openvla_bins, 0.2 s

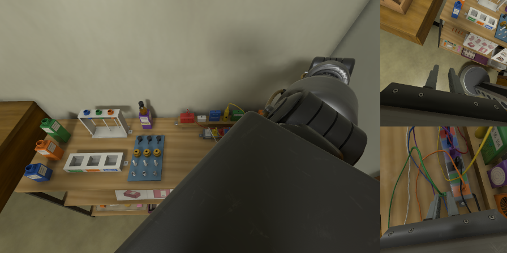R 381 46 896, -50 53 68, -2 -80 60, 16. L -658 433 244, -9 13 99, 98 -15 11, 25. Base. Head -48 53. Camera 812, 0 -60 -80

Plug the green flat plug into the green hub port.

105 123 133 128 128 128 0 128 128 128 128 128 128 57 128 128 128 128 128
